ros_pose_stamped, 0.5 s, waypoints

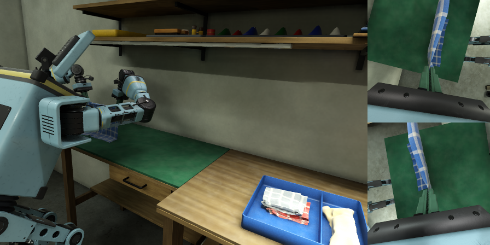R 537 -30 200, 0 35 -94, 100 0 0, 2. L 534 246 200, -1 -35 -94, -100 0 1, 2. Base. Camera -477 -1053 513, 84 47 -27, 50 -86 5
right_pose: {position: {x: 0.5375, y: -0.0297, z: 0.1998}, orientation: {x: -0.696, y: -0.697, z: -0.124, w: 0.125}}
right_gripper: {position: 0.0022}
left_pose: {position: {x: 0.5336, y: 0.2457, z: 0.2002}, orientation: {x: 0.695, y: -0.697, z: 0.122, w: 0.128}}
left_gripper: {position: 0.0023}
base: {forward: 0.0000, left: 0.0000, turn_left: 0.000}

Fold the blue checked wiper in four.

right_pose: {position: {x: 0.5968, y: -0.0308, z: 0.1490}, orientation: {x: -0.700, y: -0.696, z: -0.115, w: 0.114}}
right_gripper: {position: 0.0000}
left_pose: {position: {x: 0.5931, y: 0.2456, z: 0.1488}, orientation: {x: 0.696, y: -0.699, z: 0.114, w: 0.114}}
left_gripper: {position: 0.0017}
base: {forward: 0.0000, left: -0.0002, turn_left: 0.000}
